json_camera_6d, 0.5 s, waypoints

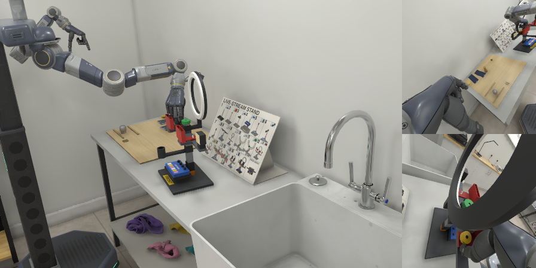R -89 -61 1815, 7 93 36, -17 37 -92, 34, tips 15 23 124, 24 71 125, 7 72 125, -10 40 63, -21 39 57. L -683 -479 2325, 9 98 19, -99 10 -6, 62, tips 15 5 124, 15 -99 126, 6 -44 74, -10 -40 66, -21 -40 59. Base. Camera 828, -8 -93 -36
{"right": {"position": [-0.089, -0.061, 1.815], "rotation": [0.984, -0.002, -0.180, -0.167, 0.366, -0.916], "gripper": 0.034, "thumb": [0.015, 0.023, 0.124], "index": [0.024, 0.071, 0.125], "middle": [0.007, 0.072, 0.125], "ring": [-0.010, 0.040, 0.063], "little": [-0.021, 0.039, 0.057]}, "left": {"position": [-0.683, -0.479, 2.325], "rotation": [0.081, 0.179, -0.980, -0.993, 0.101, -0.063], "gripper": 0.062, "thumb": [0.015, 0.005, 0.124], "index": [0.015, -0.099, 0.126], "middle": [0.006, -0.044, 0.074], "ring": [-0.010, -0.040, 0.066], "little": [-0.021, -0.040, 0.059]}, "base": [0.000, 0.000, 0.000]}

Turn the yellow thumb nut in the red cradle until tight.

{"right": {"position": [-0.088, -0.060, 1.814], "rotation": [0.779, -0.274, 0.564, 0.622, 0.233, -0.747], "gripper": 0.034, "thumb": [0.015, 0.023, 0.124], "index": [0.024, 0.071, 0.125], "middle": [0.007, 0.071, 0.125], "ring": [-0.010, 0.040, 0.065], "little": [-0.021, 0.039, 0.059]}, "left": {"position": [-0.682, -0.479, 2.325], "rotation": [0.080, 0.178, -0.981, -0.993, 0.101, -0.063], "gripper": 0.061, "thumb": [0.015, 0.005, 0.124], "index": [0.015, -0.099, 0.126], "middle": [0.006, -0.043, 0.073], "ring": [-0.010, -0.040, 0.066], "little": [-0.021, -0.040, 0.059]}, "base": [0.000, 0.000, 0.000]}
